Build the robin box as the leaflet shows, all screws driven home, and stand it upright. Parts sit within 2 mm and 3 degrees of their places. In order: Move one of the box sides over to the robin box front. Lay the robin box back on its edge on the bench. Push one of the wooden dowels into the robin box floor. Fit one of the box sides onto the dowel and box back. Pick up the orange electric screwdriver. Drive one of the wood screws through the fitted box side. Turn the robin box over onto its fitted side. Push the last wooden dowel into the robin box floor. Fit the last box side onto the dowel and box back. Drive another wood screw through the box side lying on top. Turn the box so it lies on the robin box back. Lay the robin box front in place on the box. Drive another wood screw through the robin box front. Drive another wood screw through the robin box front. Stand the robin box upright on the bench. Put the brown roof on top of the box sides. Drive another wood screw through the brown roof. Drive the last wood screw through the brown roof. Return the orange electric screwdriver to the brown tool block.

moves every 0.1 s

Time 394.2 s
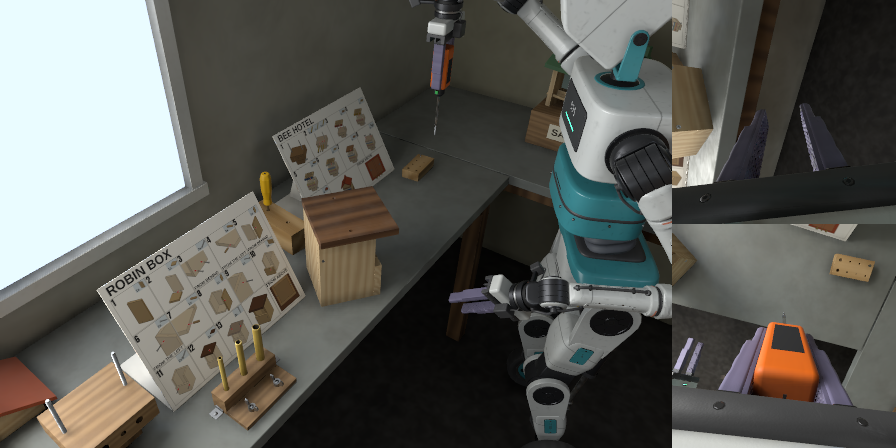C538 R565645583500600500551500586042e618600630 L573751488439562549570572497040e688702443

R500498499 B500500558
B500500563
R500499499 B500500568
L501500500 B500500572
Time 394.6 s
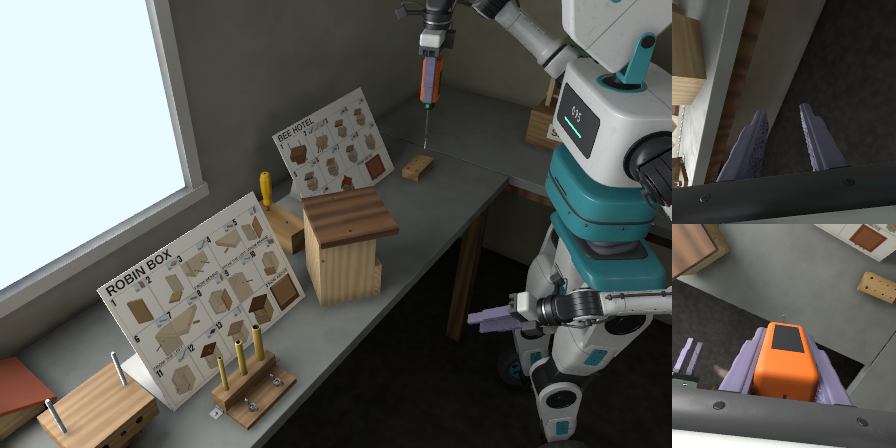C538 R555645562501600500534500594042e598600618 L581751470430562537569572510040e703702449

B500500575
B500500577
B500500579
B500500580
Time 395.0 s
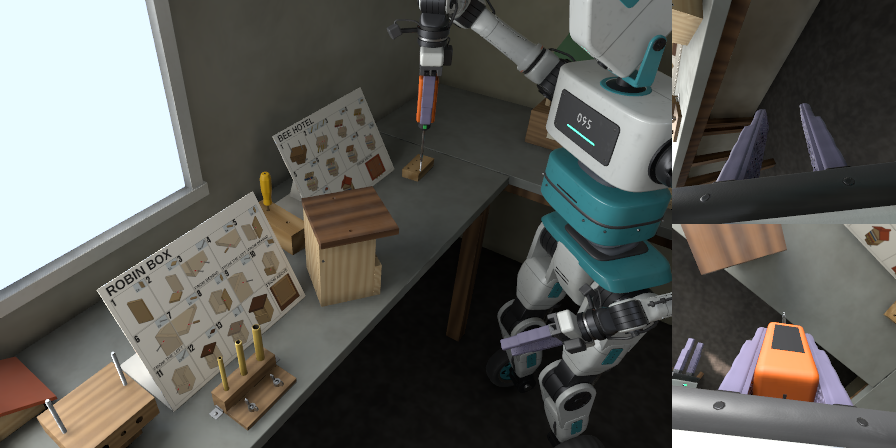C538 R549645533501600500510500599042e577600599 L597751451424562519565572526040e720702459

B500500581
B500500580
B500500578
B500500575
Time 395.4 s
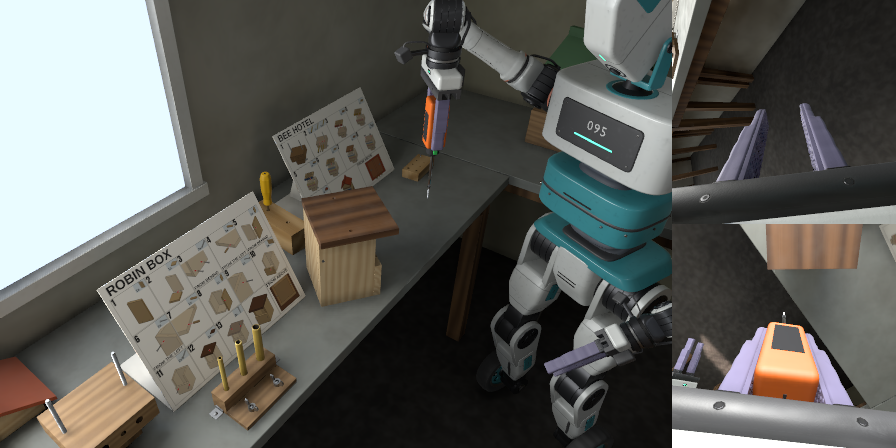C538 R550645503501600500485500599042e561600574 L617751435421562499556572542040e734702474

B500500572
B500500569
B500500564
B500500559
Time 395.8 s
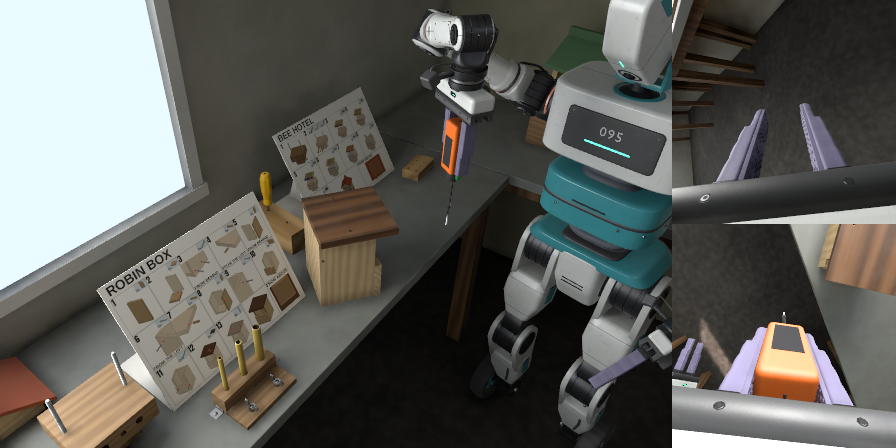C538 R557645478500600500465500593042e553600550 L637751426423562483546572553040e743702489

B500500553
B500500547
B500500540
R500499501 B500500533
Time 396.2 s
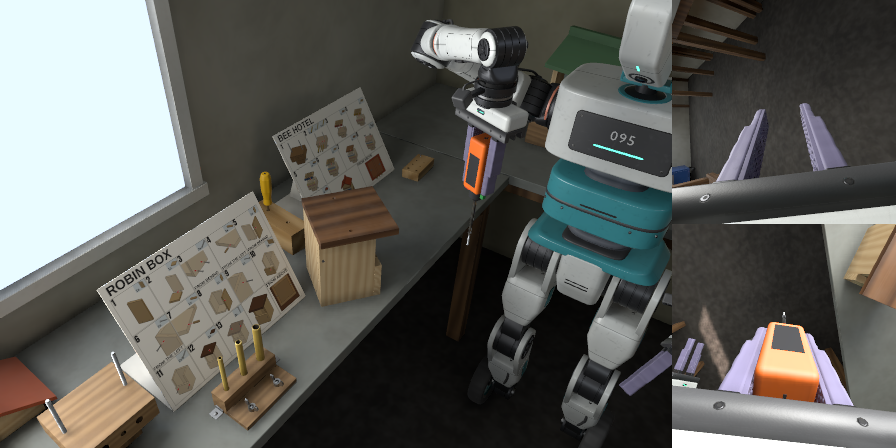C538 R565645462500600500451500587042e550600532 L651751422427562471537572559040e747702501

L499500500 B500500525
B500500517
R499498501 B500500509
B502500503
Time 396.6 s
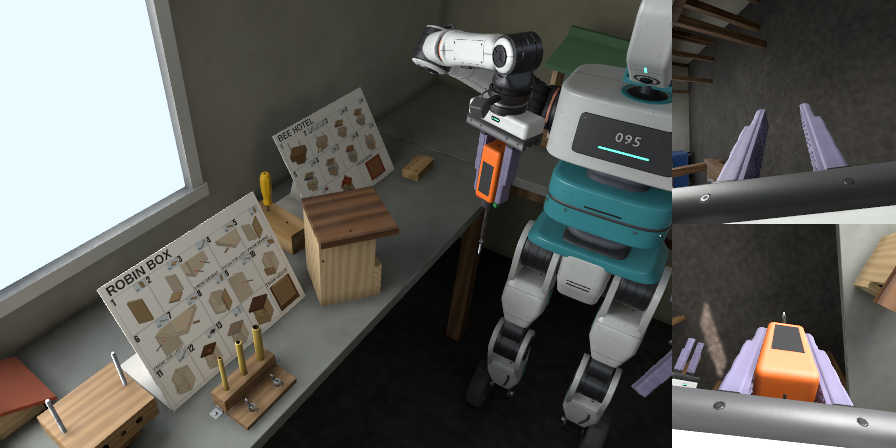C538 R568645457500600500446500584042e549600526 L657751422429562467534572561040e748702505

R500499501 B510500500
B521500500
B532500500
B542500500
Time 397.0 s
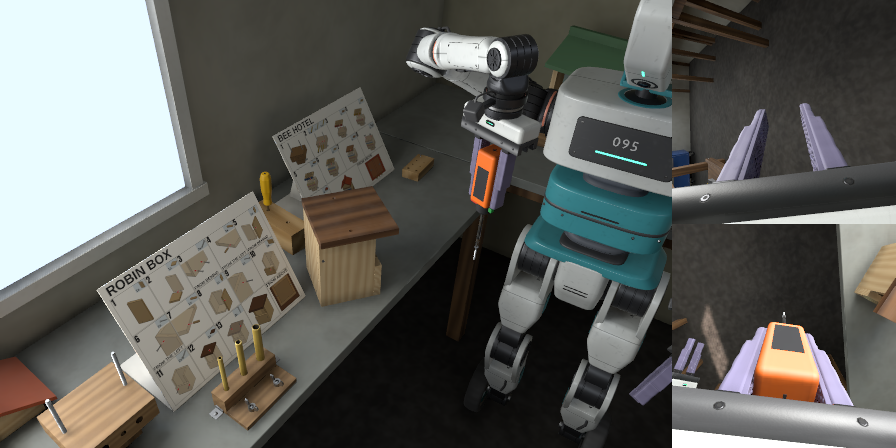C538 R563645450500600500446500584042e544600519 L652751415429562467534572561040e743702499

B551500500
B557500500
B561500500
B563500500
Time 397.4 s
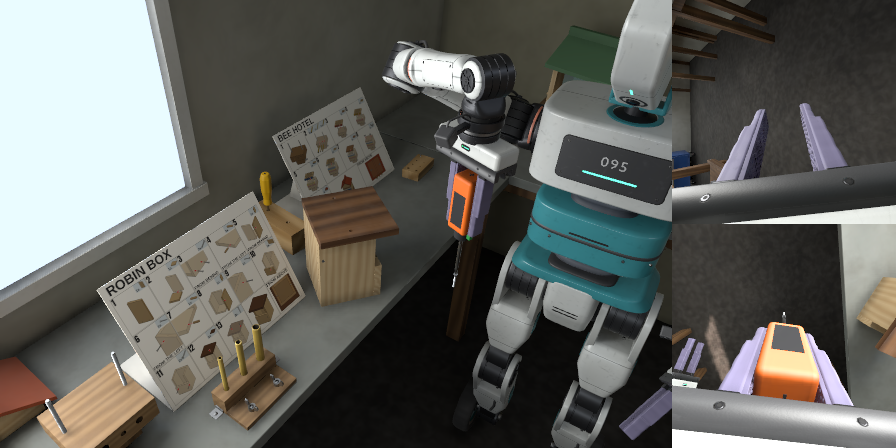C538 R549645430500600500446500584042e530600499 L637751395429562467534572561040e728702478

B563500500
B561500500
B557500500
B551500500
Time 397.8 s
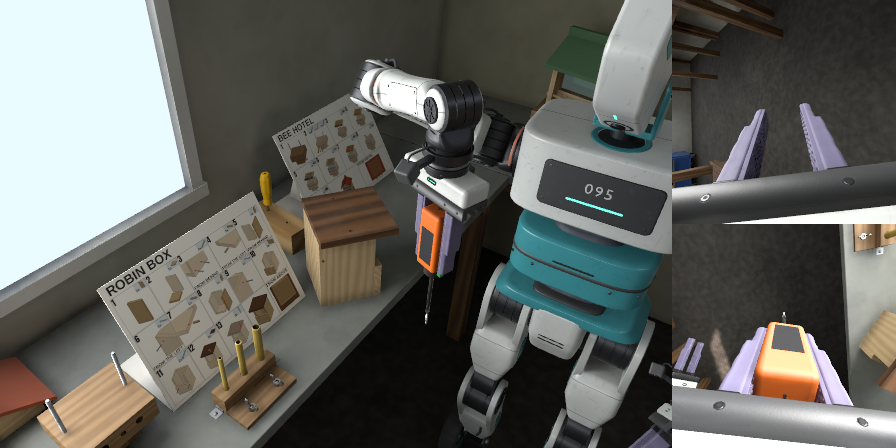C538 R532645408500600500446500584042e514600477 L621751372429562467534572561040e712702456

B543500500
B533500500
B522500500
B510500500
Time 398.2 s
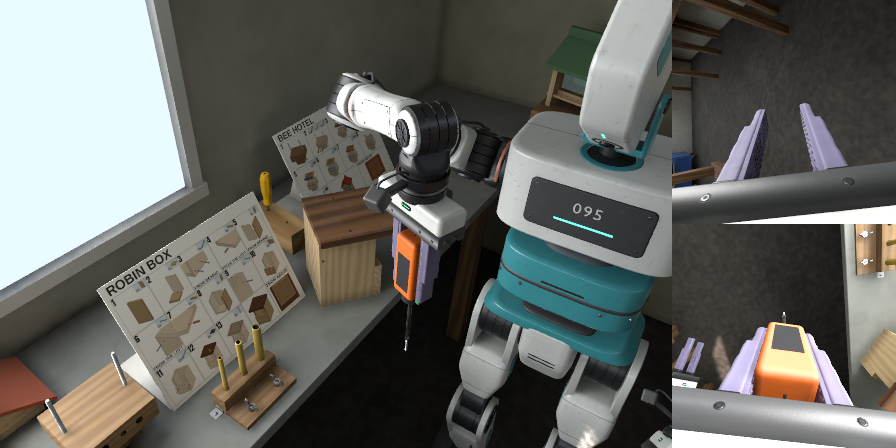C538 R523645395501600501446500584042e505600464 L612752360429562467534571561040e703702443

B502500497
B499500489
B500500478
L499500500 B500500467
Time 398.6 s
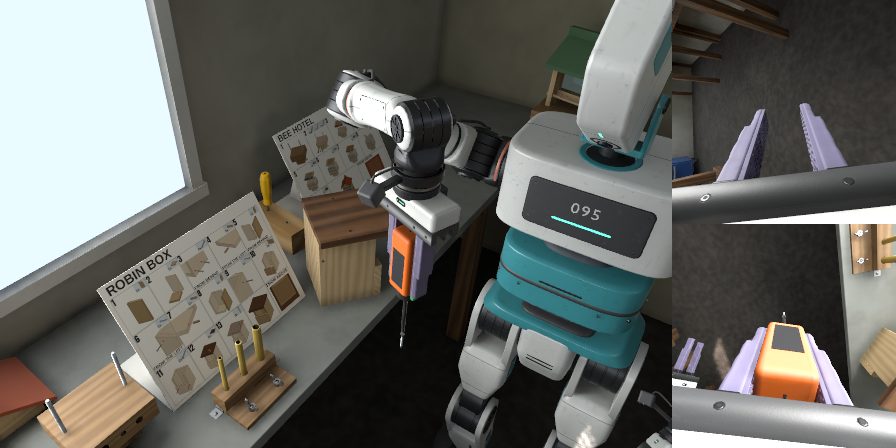C538 R521645398500600500449500586042e505600468 L609751360428562470536572560040e702702440

B500500458
B501500449
R500498501 B501500441
R499499501 L499500500 B500500434
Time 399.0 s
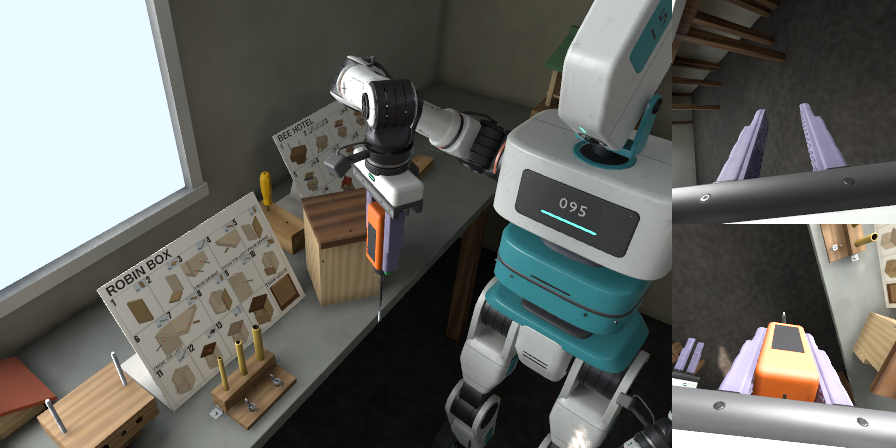C538 R512645415500600500463500593042e507600486 L593751363424562481545572553040e698702428

B500500429
B500500426
L500500500 B500500424
B500500423
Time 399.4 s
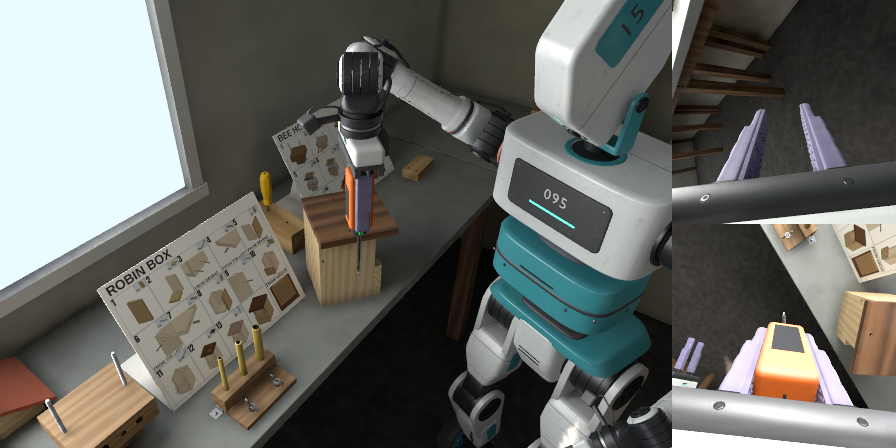C538 R505645441500600500485500599042e516600512 L571751373421562499556572542040e688702412

B500500424
B500500427
B500500432
B500500438
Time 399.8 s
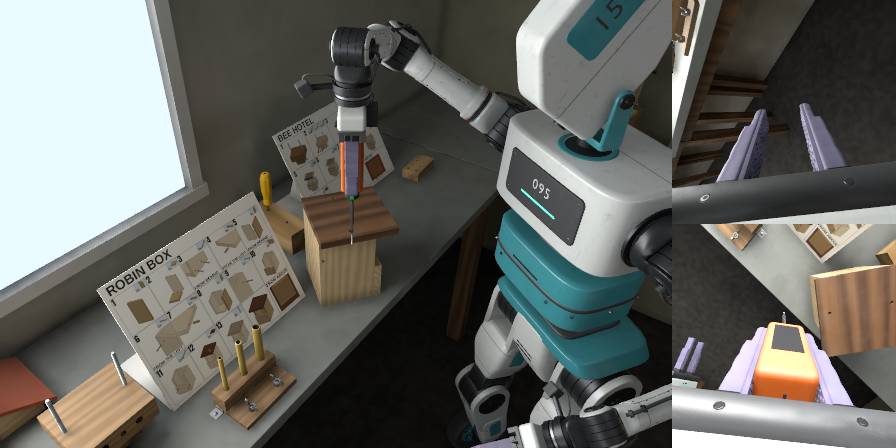C538 R504645469500600500508500600042e530600535 L553751387423562517564572528040e676702399

B500500445
B500500453
R500499499 B500500462
B500500472
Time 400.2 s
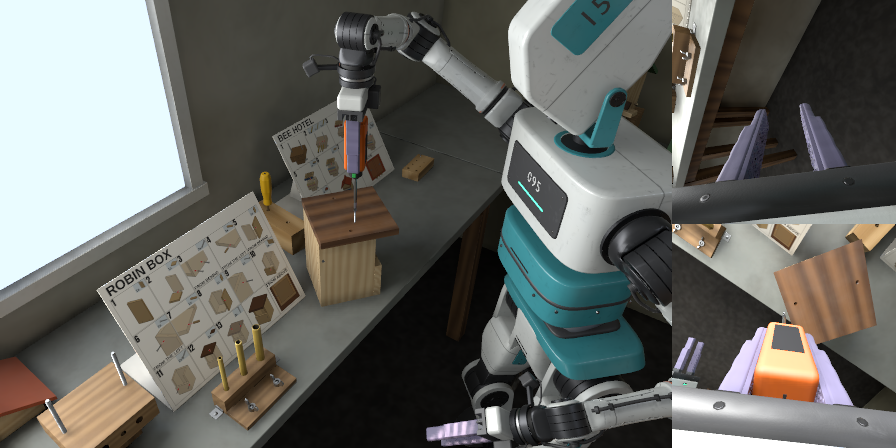C538 R506645487500600500523500597042e543600548 L543751399427562528567572518040e666702392

L501500499 B500500483
R500499499 B500500493
hold
hold
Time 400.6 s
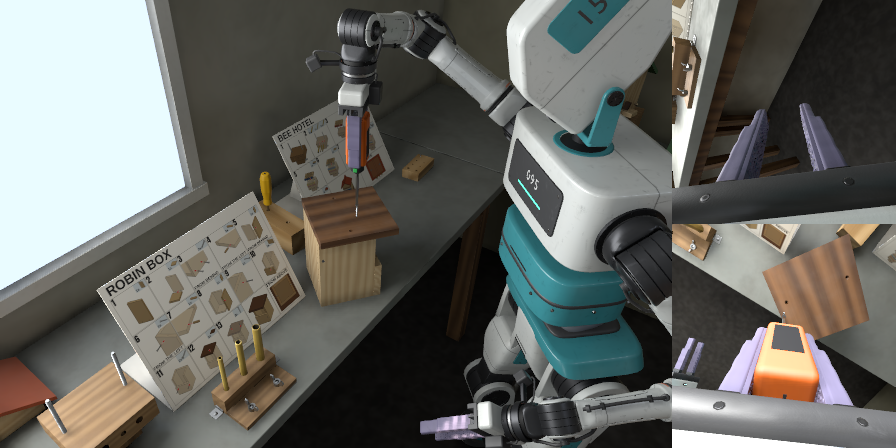C538 R507645490500600500526500597042e545600550 L541751401428562530568572516040e664702390

hold
hold
R498507502
R495514503
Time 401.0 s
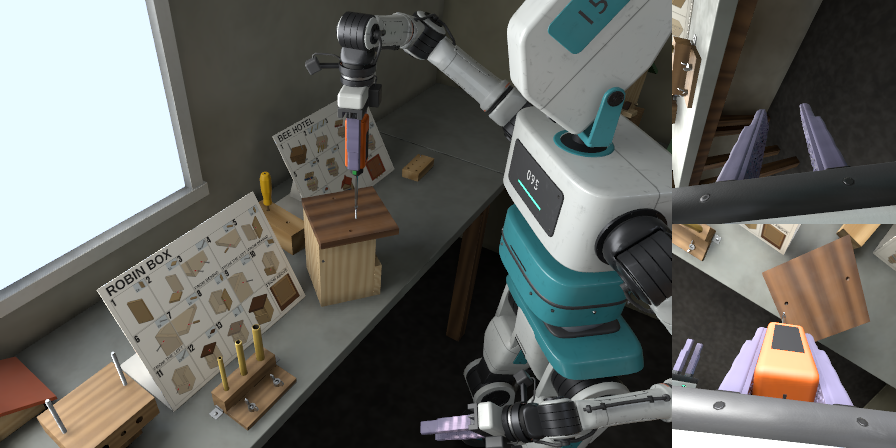C538 R506647491500600500526500597042e545601551 L541751401428562530568572516040e664702390

R493518504
R494517504
R497513503
R499509501
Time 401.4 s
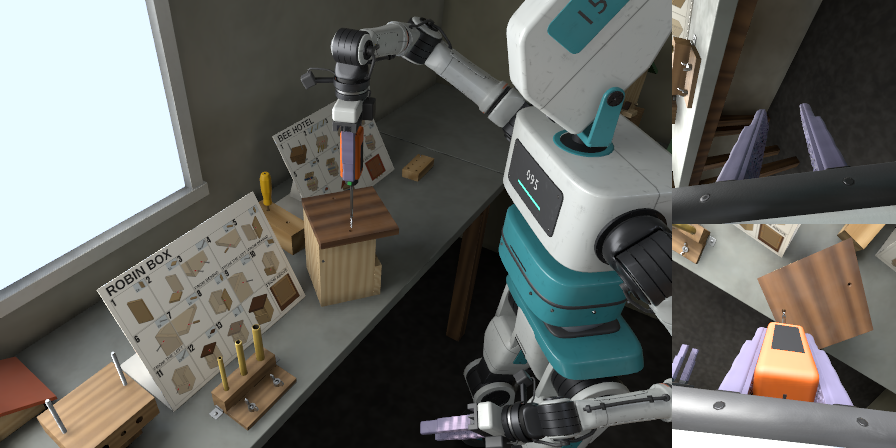C538 R504654492500600500526500597042e544604553 L541751401428562530568572516040e664702390

hold
hold
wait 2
R500499500
R500502499
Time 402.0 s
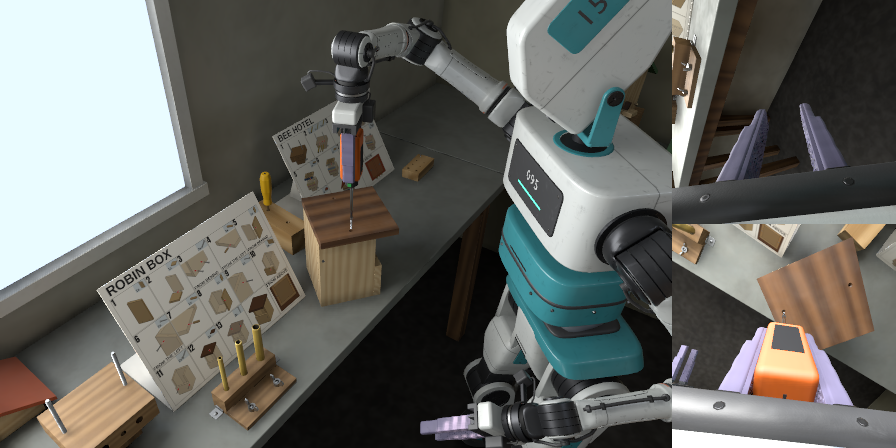C538 R504655492500600500526500597042e544605553 L541751401428562530568572516040e664702390

R500504499
R500505500
R500504500
R500504500
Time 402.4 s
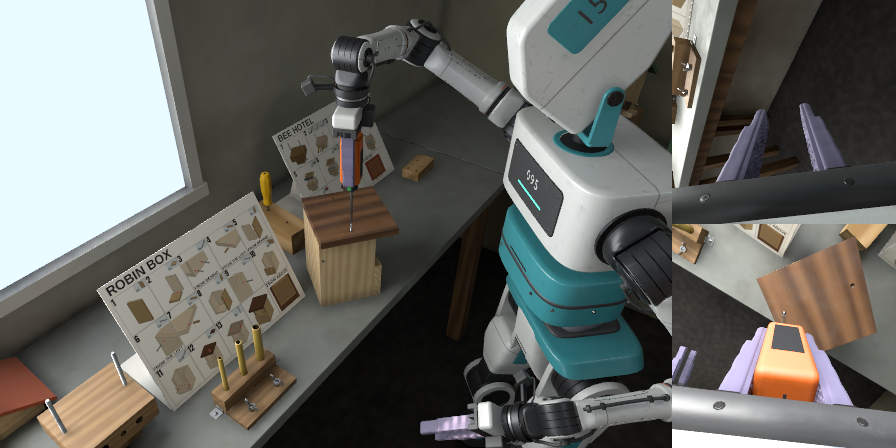C538 R504657492500600500526500597042e544606554 L541751401428562530568572516040e664702390

R500505500
R500505500
R500504500
R501504500
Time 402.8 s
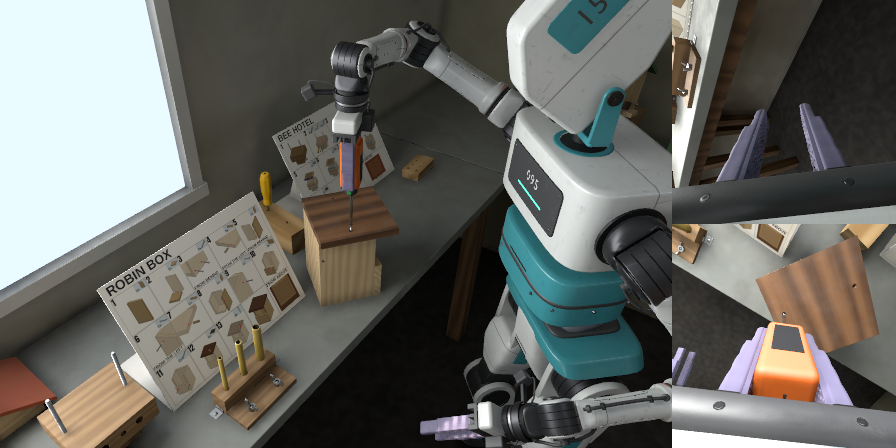C538 R504660492500600500526500597042e543607554 L541751401428562530568572516040e664702390

R501504500
R500502500
hold
hold
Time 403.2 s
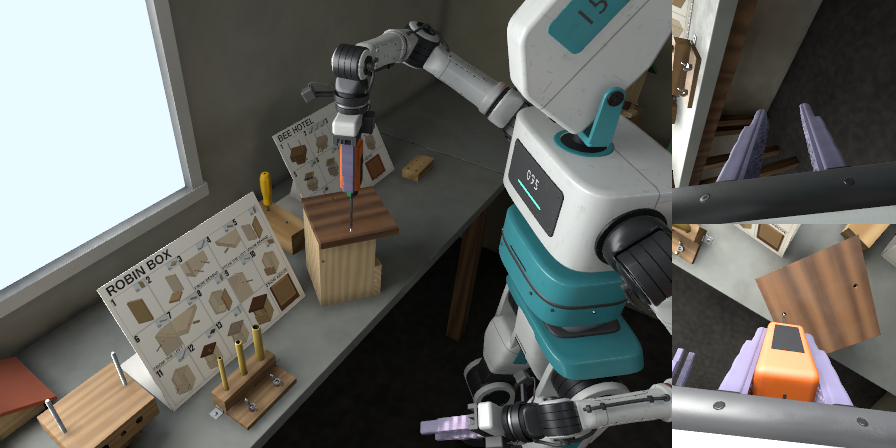C538 R504661492500600500526500597042e543607554 L541751401428562530568572516040e664702390

R500502500
R500505500
R500507500
R500509500
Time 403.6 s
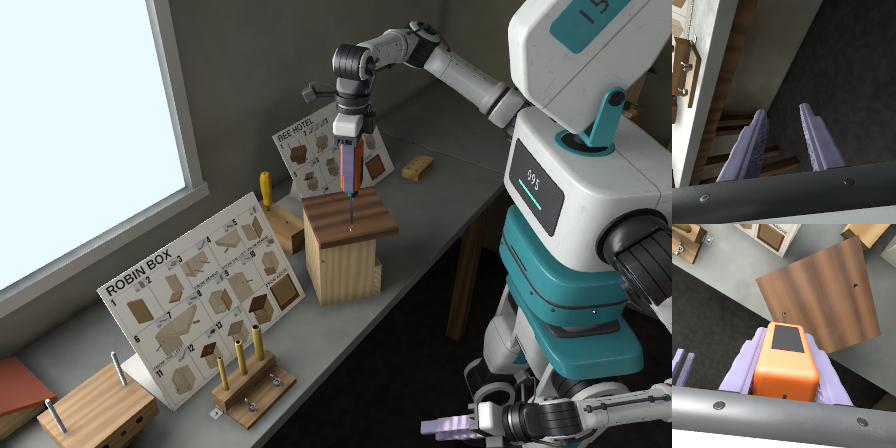C538 R504661492499600500526500597042e543607555 L541751401427562530568572516040e664702390

R500510501
R500510501
hold
R500511500
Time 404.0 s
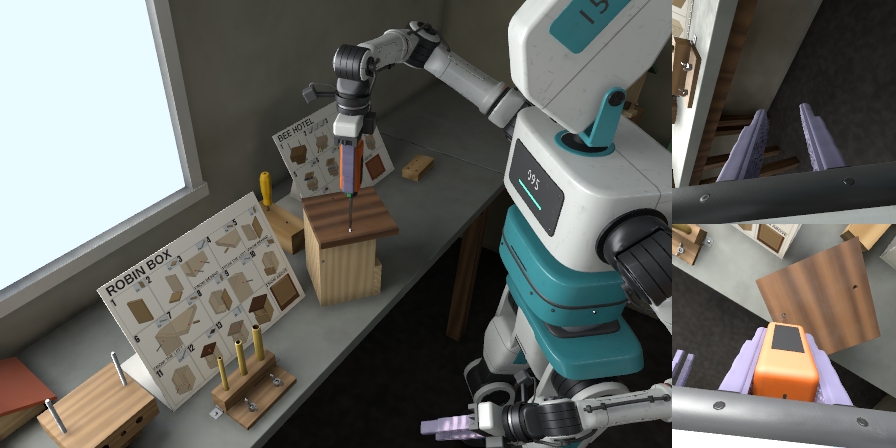C538 R504661492499600500525500597042e543607555 L541751401427562530568572516040e664702390

hold
hold
hold
R501511500
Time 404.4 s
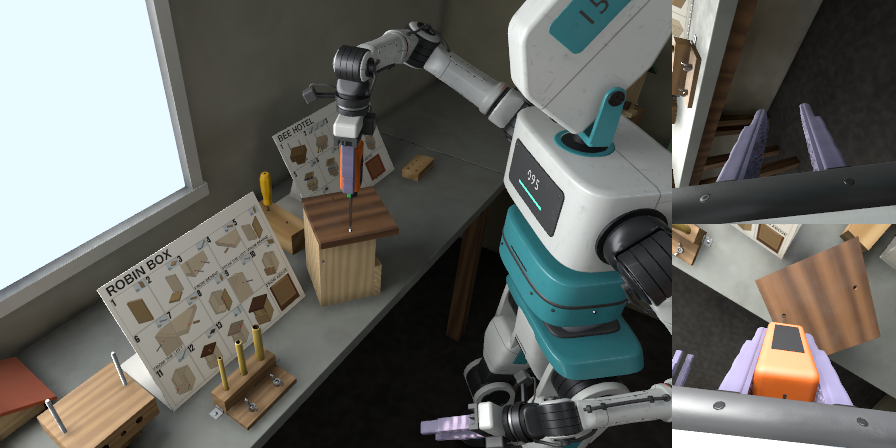C538 R504661492499600500525500597042e543608555 L541751401427562530568572516040e664702390

hold
hold
R500510500
R500510500
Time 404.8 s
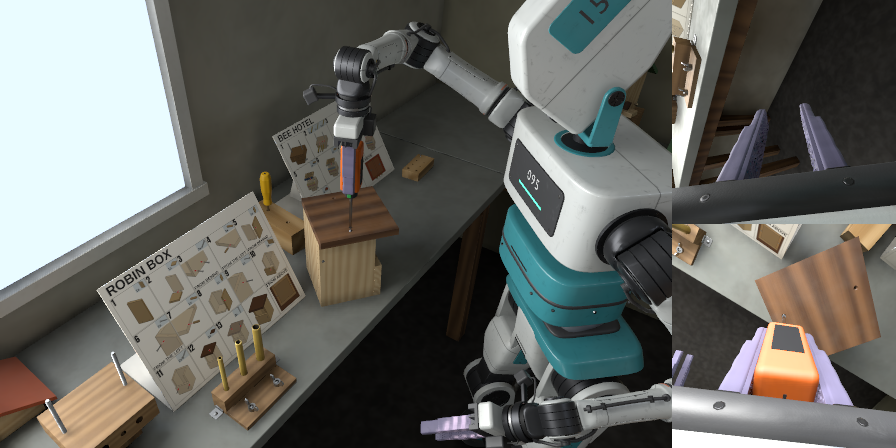C538 R504662492499600500525500597042e543608555 L541751401427562530568572516040e664702390

R500511500
hold
hold
hold
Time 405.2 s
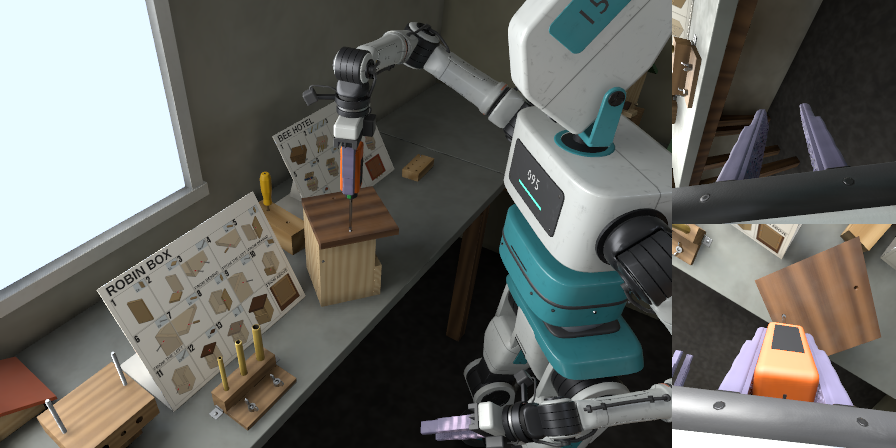C538 R504662492499600500525500597042e543608555 L541751401427562530568572516040e664702390

R501510500
hold
hold
hold
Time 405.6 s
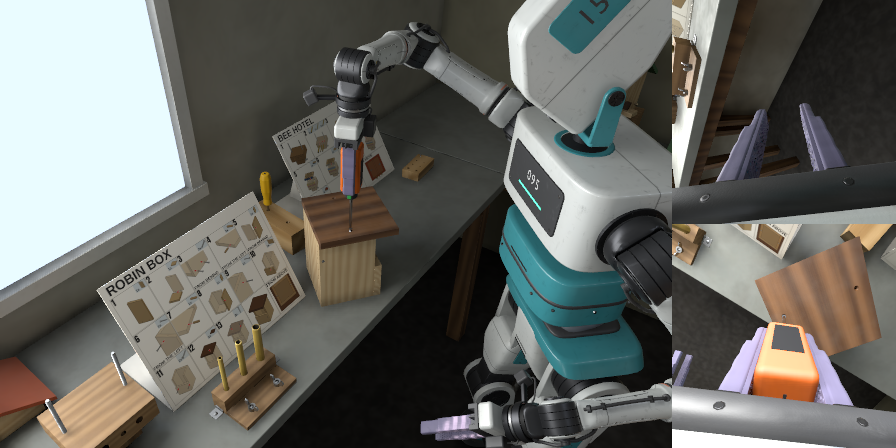C538 R504662492499600500525500597042e543608555 L541751401427562530568572516040e664702390

hold
hold
R500509500
R500510500
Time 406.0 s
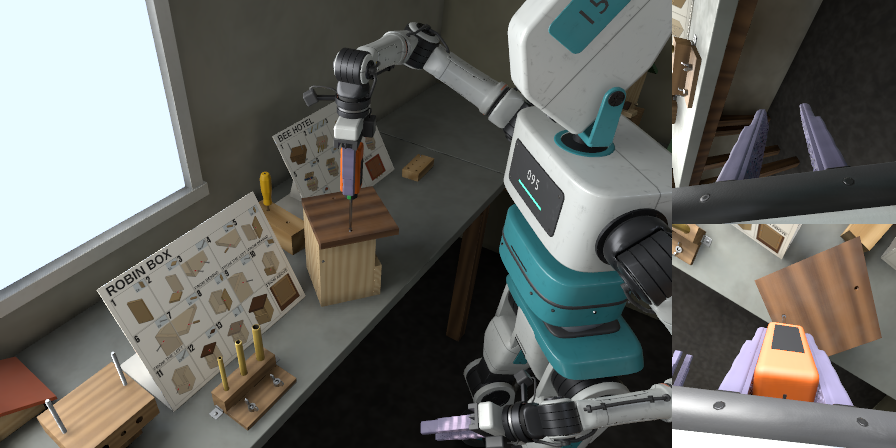C538 R504663492499600500525500597042e543608555 L541751401427562530568572516040e664702390

hold
R501510500
R501511500
hold
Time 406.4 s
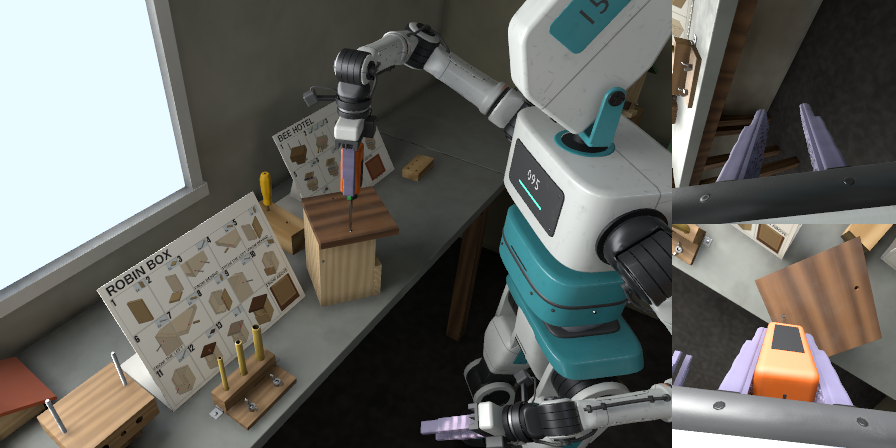C538 R504663492499600500525500597042e543608555 L541751401427562530568572516040e664702390

R500510500
R500510500
hold
R501511500
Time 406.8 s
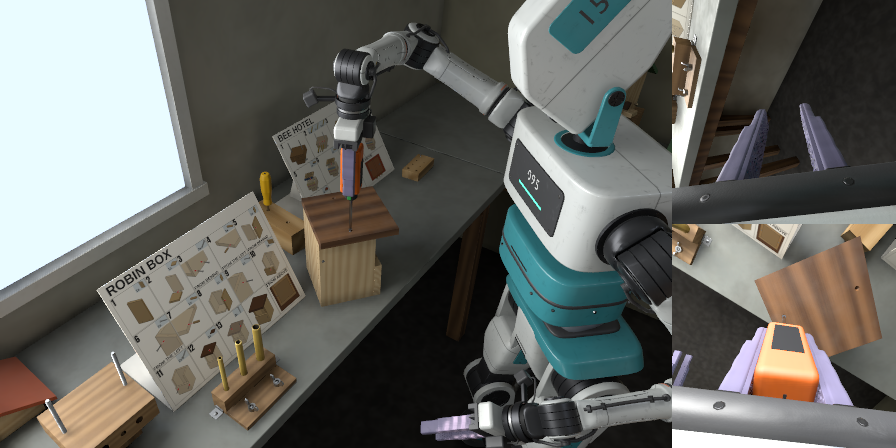C538 R504663492499600500525500597042e543608555 L541751401427562530568572516040e664702390

hold
R500511500
R500511500
hold
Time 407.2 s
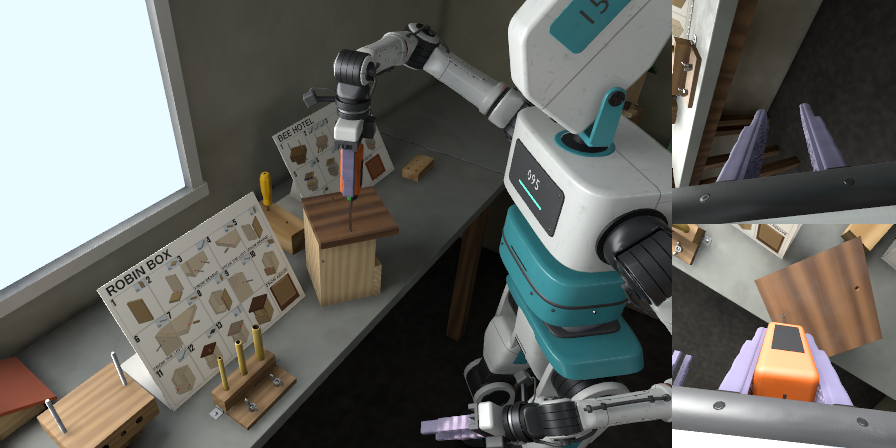C538 R504663492499600500525500597042e543608555 L541751401427562530568572516040e664702390

hold
R501511500
hold
hold
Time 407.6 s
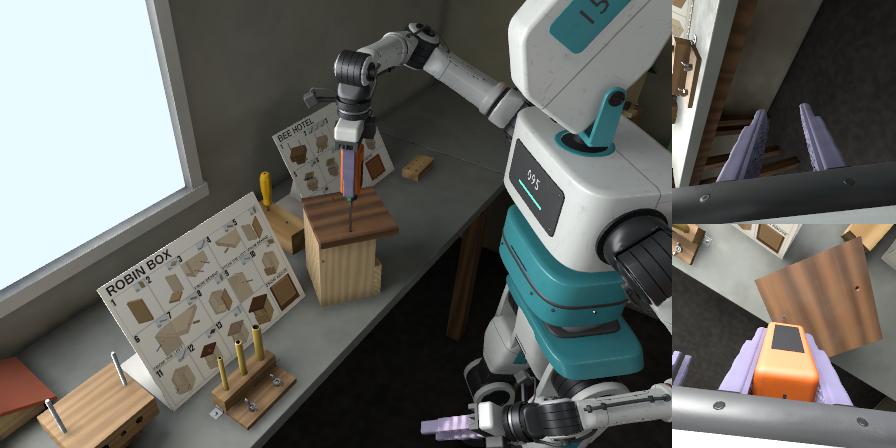C538 R504664492499600500525500597042e543608555 L541751401427562530568572516040e664702390

R500511500
hold
hold
hold
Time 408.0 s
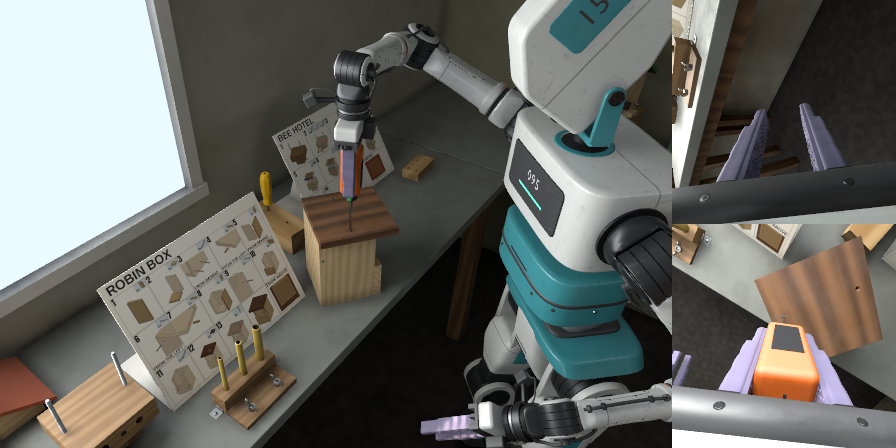C538 R504664492499600500525500597042e543609555 L541751401427562530568572516040e664702390

hold
R501511500
hold
hold
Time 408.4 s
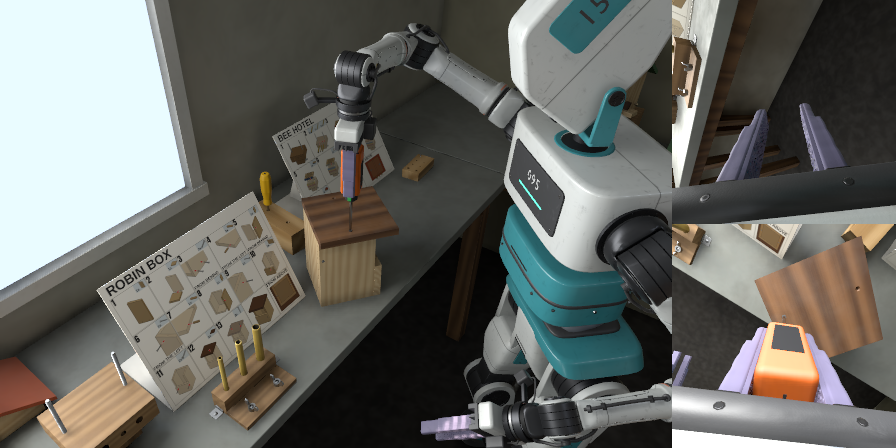C538 R504664492499600500525500597042e543609555 L541751401427562530568572516040e664702390

hold
R500511500
hold
hold
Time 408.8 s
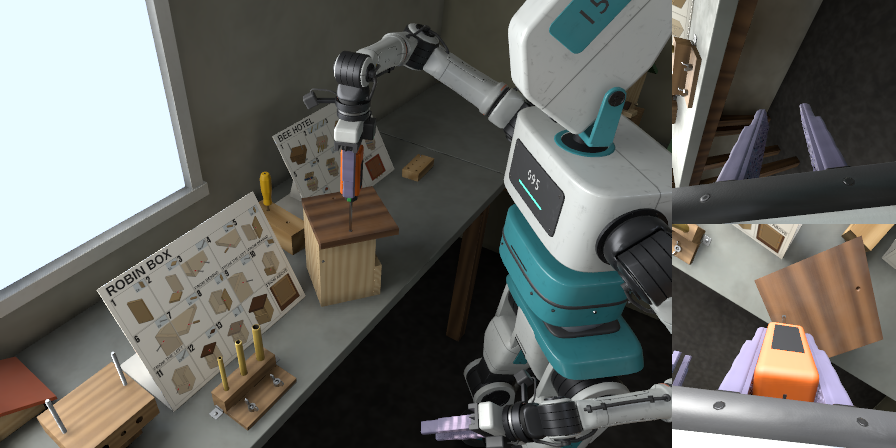C538 R504664492499600500525500597042e543609555 L541751401427562530568572516040e664702390

hold
R501511500
hold
hold
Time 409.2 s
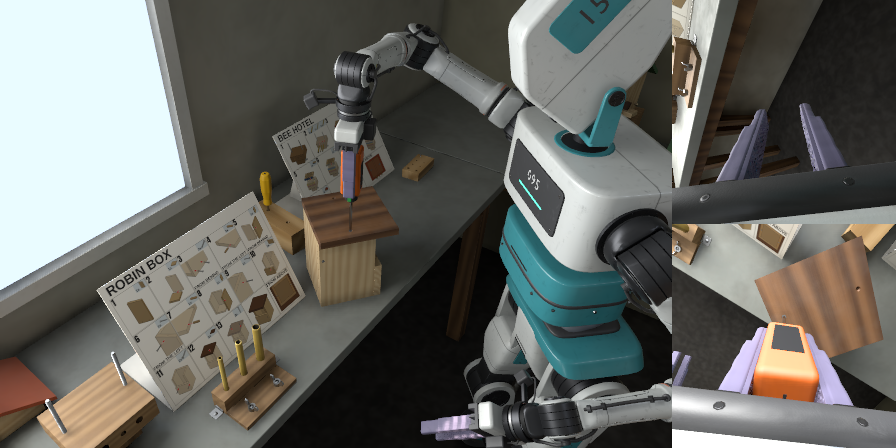C538 R504664492499600500524500597042e543609555 L541751401427562530568572516040e664702390

R500511500
hold
hold
R501511500
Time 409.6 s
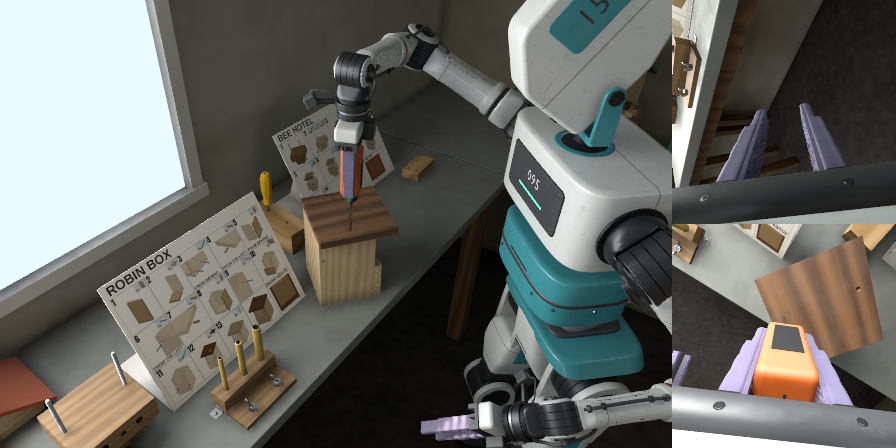C538 R504664492499600500524500597042e543609555 L541751401427562530568572516040e664702390

hold
hold
R500512500
hold
hold
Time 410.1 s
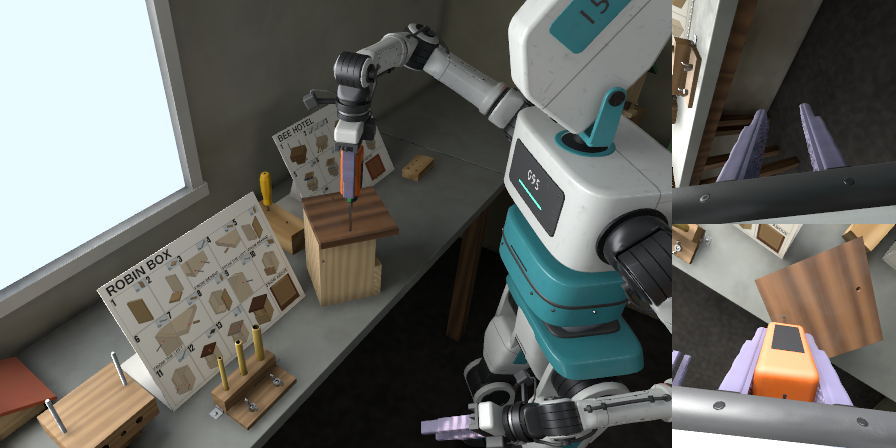C538 R504664492499600501524500597042e543609555 L541751401427562530568572516040e664702390

R500503500
R500493500
R500480500
R501470500
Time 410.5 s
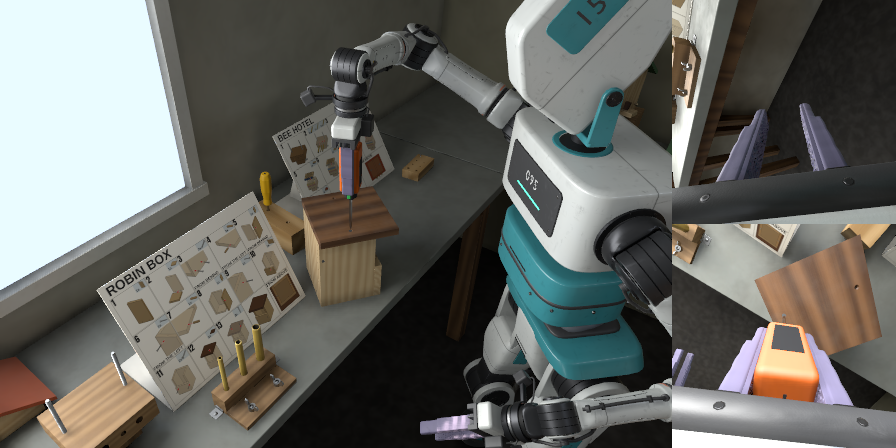C538 R504661492501600500526500597042e543608554 L541751401428562530568572516040e664702390

R501472500
R500480500
R499490500
hold
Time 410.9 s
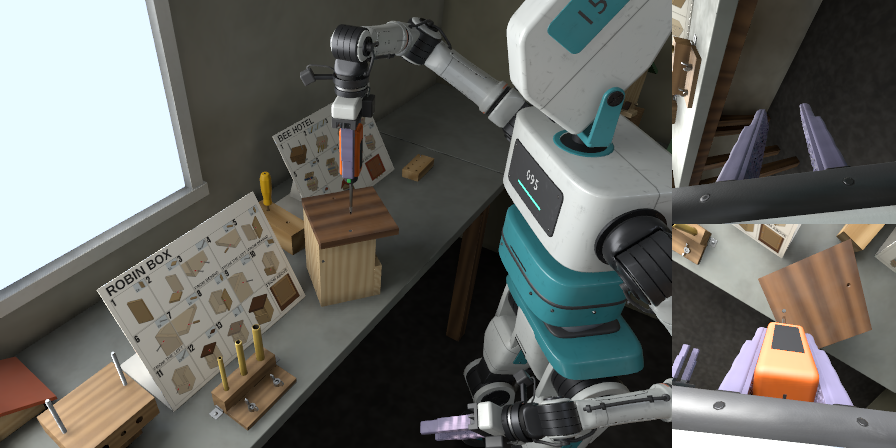C538 R504652492500600500526500597042e544604552 L541751401428562530568572516040e664702390

hold
R509500511500501500500
R519500523500502500500
R528500535500503500500
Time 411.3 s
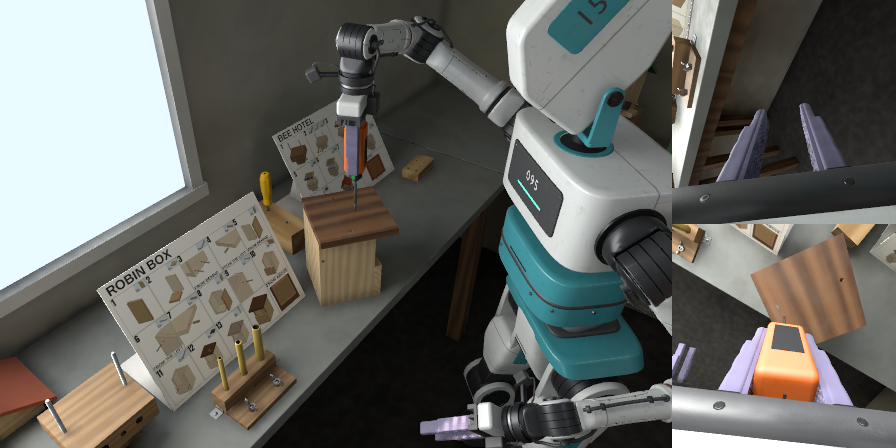C538 R508652497500600500527500596042e547605558 L541751401428562531568572516040e664702390

R534501543500504500500
R537501546500504499500
R538503547500504499500e536516541
R535509548500504499500e538521539
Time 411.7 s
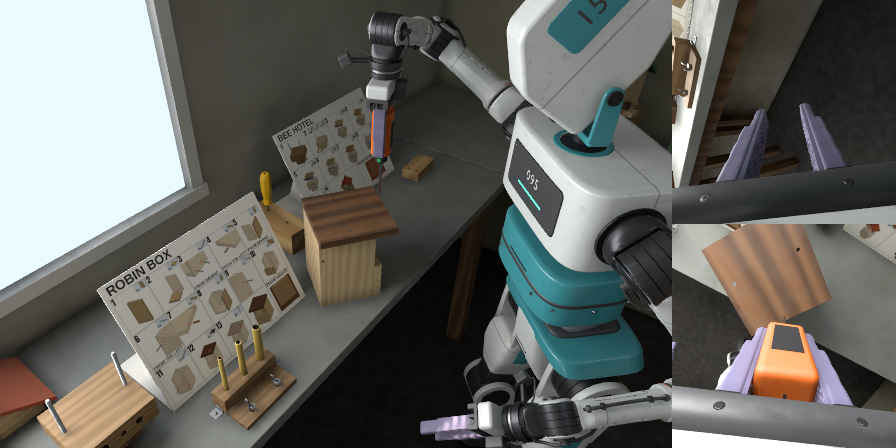C538 R524653516499600499533501594042e561612577 L541751401428562531568572516040e664702390

R531516548501504499500
R525526546501505499500
R520534544501505499500
R518538544501504499500
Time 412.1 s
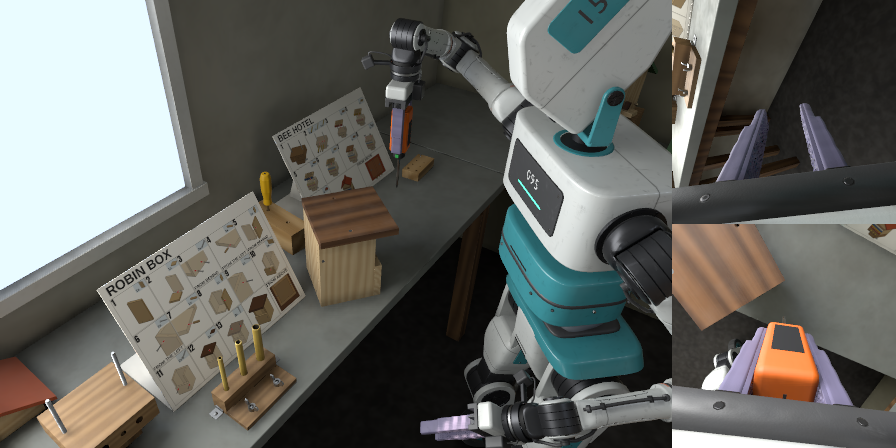C538 R536665536500600499540501592042e579627591 L541751401428562531568572516040e664702390

R517537545501504499500
R516533547500505500500
R515529549500504500500
R515524552501504500500
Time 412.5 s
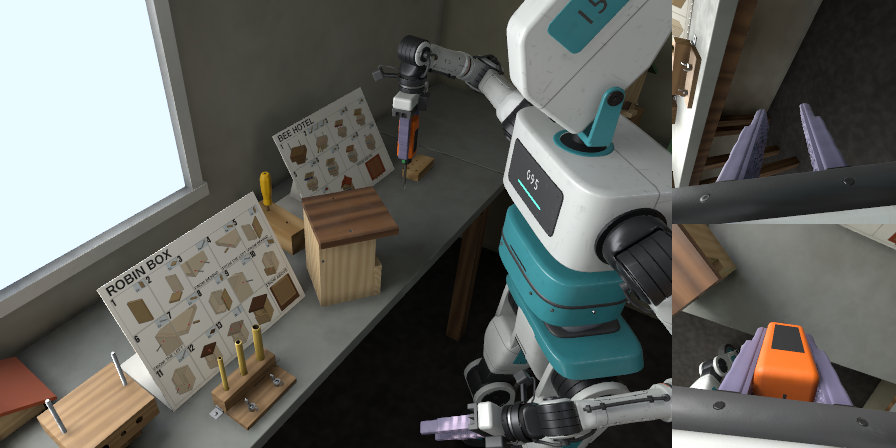C538 R544680557500600499546501589042e600644596 L541751401428562531568572516040e664702390

R515520553501504500500e543521498
R515517555501504500500e543507496
R514515557501504500500e543494496
R514514557501504500500e537484495
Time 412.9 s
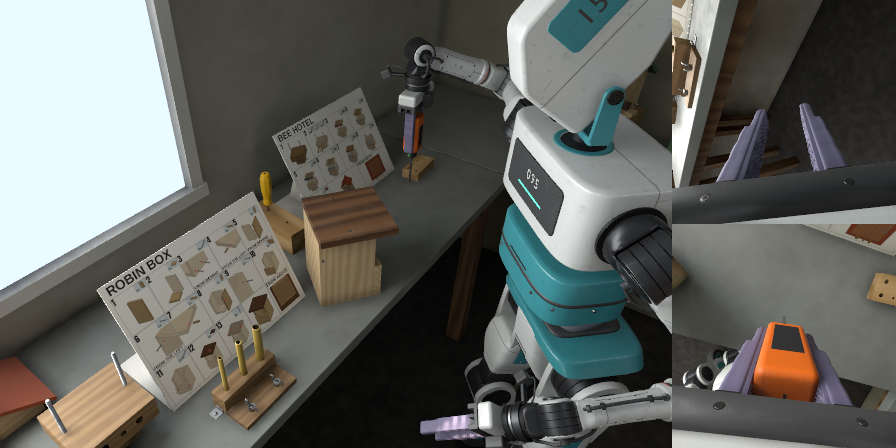C538 R551689582500600499551501586042e620649594 L541751401428562530568572516040e664702390

R514513557501503500500e532478494
R514512557501503500500e525473495
R514511558501504501500e515479495
R514508558501503501500e508491497
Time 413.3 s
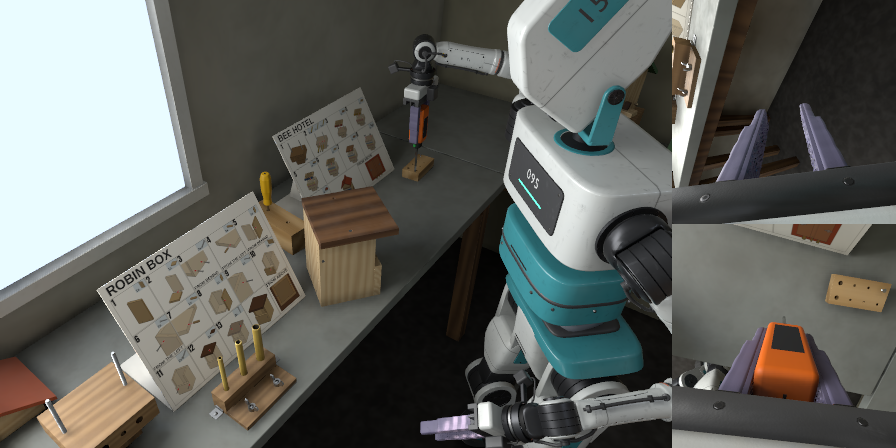C538 R558695607501600499556501583042e630639592 L541751401428562530568572516040e664701390

R515507558501503501500e503499499
R516507558501503500500e497501501
R516506557501503500500
R516506556501503500500
